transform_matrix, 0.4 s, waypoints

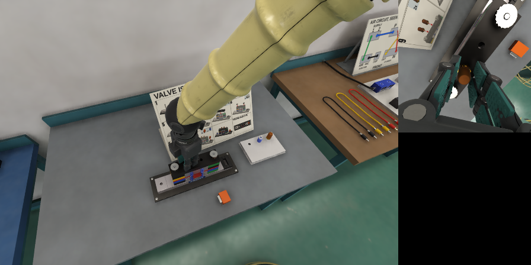R 697 -234 998, 0 0 -100, -94 35 0, 25. Base. Camera 527 -21 1544, 30 -49 -82, -85 -53 2
matrix: -0.346 -0.938 0.003 0.697 -0.938 0.346 0.001 -0.234 -0.002 -0.003 -1.000 0.998; gripper: 0.025
base: 0.000 0.000 0.000

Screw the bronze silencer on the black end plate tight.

matrix: 0.207 -0.978 0.003 0.696 -0.978 -0.207 0.002 -0.234 -0.002 -0.003 -1.000 0.999
